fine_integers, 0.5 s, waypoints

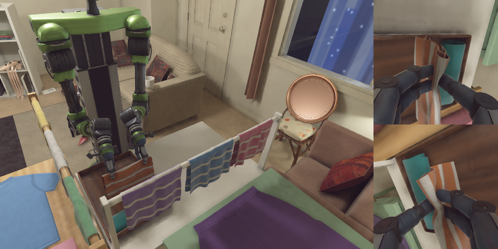R 602 -219 169, 45 -10 -89, -86 21 -46, 0, tips 0 -8 144, 12 8 145, -12 8 145. L 602 -59 169, 45 -7 -89, 89 -4 46, 1, tips 0 9 144, 12 -9 145, -12 -9 145. Base. Camera 1355 -412 1004, -63 50 -59, 60 80 5
60209,-21916,16851,-17241,21892,-5305,0,0,-787,14359,1152,818,14527,-1152,751,14491,60207,-5889,16888,19861,18776,4052,72,0,897,14388,1152,-875,14490,-1152,-895,14549,0,0,0

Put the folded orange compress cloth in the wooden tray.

65832,-25939,14730,-17121,21982,-5834,0,0,833,13522,1151,-470,13955,-1152,-442,13901,65908,-9875,14750,19682,18431,3877,0,0,-813,13517,1151,397,13929,-1151,482,13955,13,20,1
